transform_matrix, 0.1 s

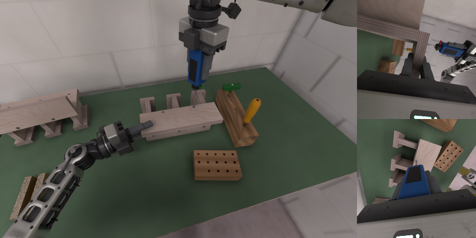R 497 -52 293, 1 0 -100, -73 -68 0, 42. L 415 98 139, 51 -86 0, 0 0 100, 18. Base. Head 0 50. Camera 116 0 534, 64 1 -77, 1 -100 0
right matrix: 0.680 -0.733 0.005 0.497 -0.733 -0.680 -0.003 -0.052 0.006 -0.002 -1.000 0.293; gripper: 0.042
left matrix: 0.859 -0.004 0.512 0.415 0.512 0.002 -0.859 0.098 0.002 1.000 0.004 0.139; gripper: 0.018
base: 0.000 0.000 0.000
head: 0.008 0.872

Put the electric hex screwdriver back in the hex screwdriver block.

right matrix: 0.694 -0.720 0.001 0.497 -0.720 -0.694 -0.003 -0.052 0.003 0.001 -1.000 0.294; gripper: 0.032
left matrix: 0.856 -0.006 0.517 0.415 0.517 0.009 -0.856 0.098 0.000 1.000 0.011 0.138; gripper: 0.000
head: 0.010 0.872
